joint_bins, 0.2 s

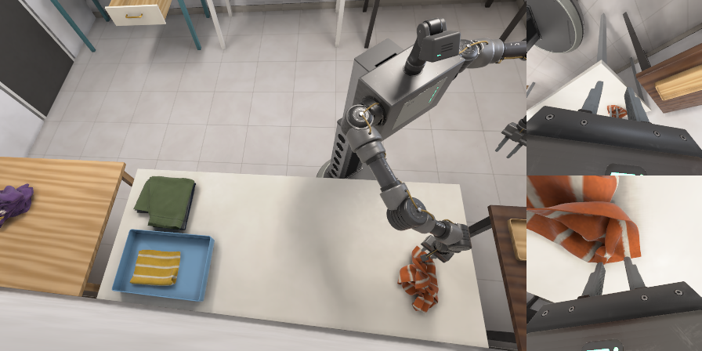R joints 80 15 -113 62 -62 3 40, 598 -197 834, 0 0 -100, -98 -18 0, 35. L joints 80 67 -85 123 -62 0 56, 447 305 1011, 17 -41 -89, 98 7 16, 39. Torso joints 820. Base. Camera 499 -817 2270, -42 14 -90, 53 84 -12

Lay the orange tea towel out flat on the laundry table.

130 132 137 134 120 124 151 81 128 128 128 128 128 128 128 91 128 128 128 128
